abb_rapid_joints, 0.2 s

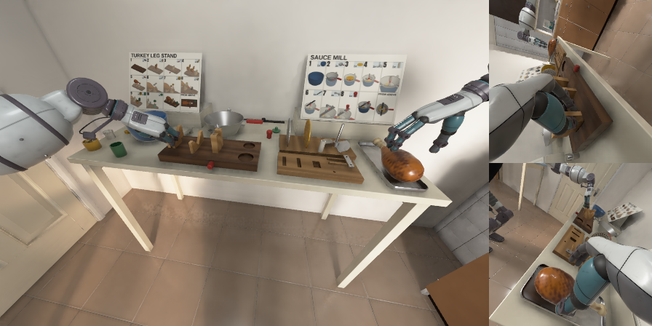R joints 141 71 -96 74 129 -89 -76, 723 -551 123, 1 0 -100, 16 99 0, 99, tips 22 -2 153, 33 117 154, 9 118 155. L joints 106 61 -58 95 109 -60 -88, 835 298 84, 61 -12 -79, 18 98 -1, 7, tips 21 -43 153, 33 -70 155, 9 -71 155. Torso joints 280. Base. Head 0 36. Camera 265 0 394, 80 0 -59, 0 -100 0
T_ROB_R: MoveAbsJ [140.6,70.9,-96.5,73.5,128.6,-88.9,-75.9], vmax, fine, tool0;
T_ROB_R: g_MoveTo 99.4;
T_ROB_R: Set_thumb [21.8,-2.3,153.2];
T_ROB_R: Set_index [33.4,117.3,154.3];
T_ROB_R: Set_middle [9.2,117.7,154.8];
T_ROB_L: MoveAbsJ [106.1,61.2,-58.4,94.6,109.4,-60.5,-87.8], vmax, fine, tool0;
T_ROB_L: g_MoveTo 6.8;
T_ROB_L: Set_thumb [21.2,-43.2,153.1];
T_ROB_L: Set_index [33.3,-70.3,155.0];
T_ROB_L: Set_middle [8.6,-70.5,154.8];
Set_torso [279.9];
Set_base [0.0,0.0,0.0];
Set_head [0.0,36.5];

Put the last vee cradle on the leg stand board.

T_ROB_R: Set_thumb [21.8,-2.2,153.2];
T_ROB_R: Set_index [33.4,117.4,154.3];
T_ROB_R: Set_middle [9.2,117.9,154.8];
T_ROB_L: MoveAbsJ [105.6,61.2,-58.4,94.6,109.3,-60.1,-88.0], vmax, fine, tool0;
T_ROB_L: g_MoveTo 0.0;
T_ROB_L: Set_thumb [23.4,-58.6,148.3];
T_ROB_L: Set_index [31.6,-60.9,151.8];
T_ROB_L: Set_middle [8.1,-63.0,151.5];
Set_base [0.0,-0.1,0.0];
